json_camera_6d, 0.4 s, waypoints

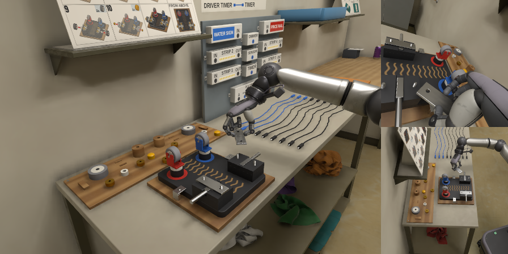R 142 29 745, 5 99 10, -100 4 1, 14, tips 14 21 91, 14 56 92, 5 37 53, -8 36 47. Base. Camera 426, -5 -91 -40
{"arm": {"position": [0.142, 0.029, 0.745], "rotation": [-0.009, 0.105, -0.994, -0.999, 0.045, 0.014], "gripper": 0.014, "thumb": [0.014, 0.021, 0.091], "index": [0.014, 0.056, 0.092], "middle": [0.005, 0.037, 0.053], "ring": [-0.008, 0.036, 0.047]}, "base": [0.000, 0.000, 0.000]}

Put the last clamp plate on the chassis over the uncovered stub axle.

{"arm": {"position": [0.143, 0.039, 0.700], "rotation": [0.440, 0.010, -0.898, -0.877, 0.218, -0.428], "gripper": 0.000, "thumb": [0.014, 0.031, 0.086], "index": [0.016, 0.046, 0.088], "middle": [0.005, 0.037, 0.053], "ring": [-0.008, 0.036, 0.047]}, "base": [0.000, 0.000, 0.000]}
